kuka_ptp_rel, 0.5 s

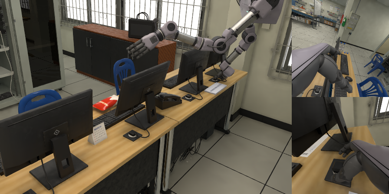R joints -25 14 57 117 50 20, 78 -511 33, 60 -42 -68, -59 -81 -2, 73, tips 15 4 125, 25 92 126, 5 91 126, -11 40 65, -27 38 58. L joints 37 7 70 -22 -51 97, 749 389 510, 78 -22 -59, -28 -96 0, 96, tips 15 12 123, 26 -105 124, 5 -106 125, -16 -106 122, -40 -102 103. Torso joints 706. Base. Camera 609 1799 894, 4 -90 -43, -100 -6 4

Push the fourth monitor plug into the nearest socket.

R: PTP_REL {A1 -0.31, A2 0.10, A3 0.51, A4 0.25, A5 0.12, A6 -0.23}
R: GRIP(79.9)
R: SET_thumb({thumb_x -1.3, thumb_y 3.9, thumb_z 0.5})
R: SET_index({index_x -0.8, index_y -5.2, index_z 1.3})
R: SET_middle({middle_x 0.0, middle_y -3.1, middle_z -0.1})
L: PTP_REL {A1 -0.04, A2 -0.04, A3 0.05, A4 -0.03, A5 -0.03, A6 0.02}
